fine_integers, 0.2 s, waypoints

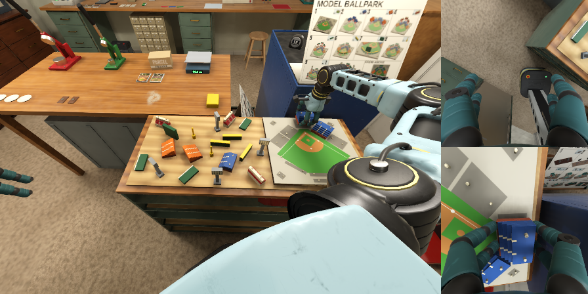R 387 -659 65, 10 -7 -99, 83 -55 12, 51, tips 18 -34 131, 19 34 131, -19 33 131, -19 -34 131. L 466 306 248, 0 0 -100, 0 -100 0, 112, tips 19 66 131, 19 -66 131, -19 -66 131, -19 66 131. Base. Head -32 53. Camera 116 -41 580, 51 -32 -80, -53 -85 0
38744,-65920,6486,26707,14292,864,5094,1847,-3360,13078,1857,3354,13097,-1857,3349,13109,-1857,-3375,13083,46642,30602,24789,-31414,2,29,11170,1858,6611,13104,1857,-6612,13102,-1857,-6611,13102,-1857,6615,13101,0,0,0,-5596,9184

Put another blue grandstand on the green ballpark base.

38880,-65786,6555,26694,14297,860,3600,1847,-2230,12909,1857,1686,12730,-1857,1587,12730,-1857,-1741,12779,46639,30609,24787,-31422,4,15,11170,1858,6611,13104,1857,-6612,13102,-1857,-6611,13102,-1857,6615,13101,1,-2,2,-5579,9186
